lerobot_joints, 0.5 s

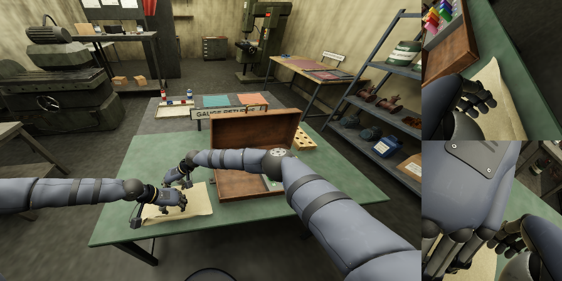R joints 74 -2 -107 63 107 -37 -40, 484 171 54, 0 0 -100, -6 100 0, 50, tips 15 14 124, 21 79 125, 4 79 126, -12 80 122, -28 82 109. L joints 78 58 -119 116 79 -23 -22, 382 158 54, 0 -1 -100, -24 97 -1, 50, tips 15 -15 125, 21 -79 125, 4 -79 126, -13 -79 121, -27 -82 109. Torso joints 823. Base. Head 0 42. Camera 134 0 681, 74 0 -67, 0 -100 0
{"right_j1.pos": 73.5, "right_j2.pos": -2.2, "right_j3.pos": -106.7, "right_j4.pos": 62.8, "right_j5.pos": 106.9, "right_j6.pos": -36.7, "right_j7.pos": -40.3, "right_grip.pos": 52, "right_thumb_x.pos": 15.0, "right_thumb_y.pos": 14.3, "right_thumb_z.pos": 124.3, "right_index_x.pos": 20.8, "right_index_y.pos": 79.0, "right_index_z.pos": 125.1, "right_middle_x.pos": 3.9, "right_middle_y.pos": 79.2, "right_middle_z.pos": 125.6, "right_ring_x.pos": -12.4, "right_ring_y.pos": 79.8, "right_ring_z.pos": 121.9, "right_little_x.pos": -27.6, "right_little_y.pos": 81.7, "right_little_z.pos": 109.0, "left_j1.pos": 78.3, "left_j2.pos": 58.3, "left_j3.pos": -119.2, "left_j4.pos": 116.2, "left_j5.pos": 79.5, "left_j6.pos": -22.6, "left_j7.pos": -21.7, "left_grip.pos": 52, "left_thumb_x.pos": 14.7, "left_thumb_y.pos": -14.6, "left_thumb_z.pos": 124.5, "left_index_x.pos": 20.9, "left_index_y.pos": -79.3, "left_index_z.pos": 125.4, "left_middle_x.pos": 4.1, "left_middle_y.pos": -79.2, "left_middle_z.pos": 125.6, "left_ring_x.pos": -12.7, "left_ring_y.pos": -79.4, "left_ring_z.pos": 121.2, "left_little_x.pos": -27.5, "left_little_y.pos": -81.8, "left_little_z.pos": 109.0, "t1.pos": 823.2, "forward.pos": 0.0, "left.pos": 0.0, "turn_left.pos": 0.0, "pan.pos": 0.1, "tilt.pos": 42.0}

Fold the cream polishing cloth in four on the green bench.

{"right_j1.pos": 62.9, "right_j2.pos": -4.0, "right_j3.pos": -96.2, "right_j4.pos": 53.8, "right_j5.pos": 100.8, "right_j6.pos": -42.6, "right_j7.pos": -51.9, "right_grip.pos": 52, "right_thumb_x.pos": 15.1, "right_thumb_y.pos": 13.9, "right_thumb_z.pos": 124.3, "right_index_x.pos": 20.8, "right_index_y.pos": 79.1, "right_index_z.pos": 125.1, "right_middle_x.pos": 3.9, "right_middle_y.pos": 79.0, "right_middle_z.pos": 125.5, "right_ring_x.pos": -12.4, "right_ring_y.pos": 80.0, "right_ring_z.pos": 121.9, "right_little_x.pos": -27.6, "right_little_y.pos": 81.9, "right_little_z.pos": 109.0, "left_j1.pos": 72.6, "left_j2.pos": 56.8, "left_j3.pos": -119.6, "left_j4.pos": 111.2, "left_j5.pos": 74.9, "left_j6.pos": -16.5, "left_j7.pos": -19.2, "left_grip.pos": 52, "left_thumb_x.pos": 14.8, "left_thumb_y.pos": -13.9, "left_thumb_z.pos": 124.5, "left_index_x.pos": 20.9, "left_index_y.pos": -79.3, "left_index_z.pos": 125.4, "left_middle_x.pos": 4.1, "left_middle_y.pos": -79.2, "left_middle_z.pos": 125.6, "left_ring_x.pos": -12.7, "left_ring_y.pos": -79.6, "left_ring_z.pos": 121.2, "left_little_x.pos": -27.5, "left_little_y.pos": -81.9, "left_little_z.pos": 109.0, "t1.pos": 824.0, "forward.pos": 0.0, "left.pos": 0.0, "turn_left.pos": 0.0, "pan.pos": 0.3, "tilt.pos": 42.0}
